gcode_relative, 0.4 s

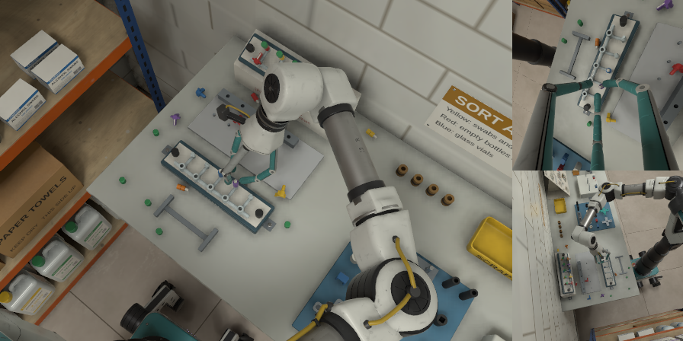R 475 -20 96, -32 20 -93, 91 -20 -36, 23, tips 0 -18 200, 16 9 199, -15 9 200. Base. Camera 191 -249 1006, 32 20 -92, 54 -84 0

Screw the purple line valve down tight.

G91 G1 X-0.6 Y0.1 Z-15.4 A-8.5 B-14.3 C22.2 S22.8
